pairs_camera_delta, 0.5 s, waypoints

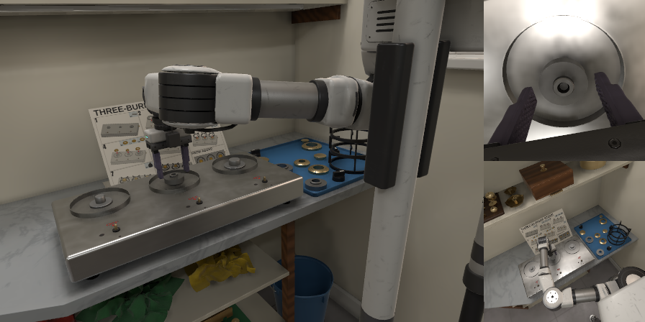R -187 25 910, 7 94 35, 84 -24 48, 64. Base. Camera 1269, -6 -94 -35

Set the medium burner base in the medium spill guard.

position x=+93 y=-42 z=+6 rotation rx=-0.5 ry=-9.0 rz=-3.1 grip=+13 | base forward=+0 left=+0 turn_left=+0.0
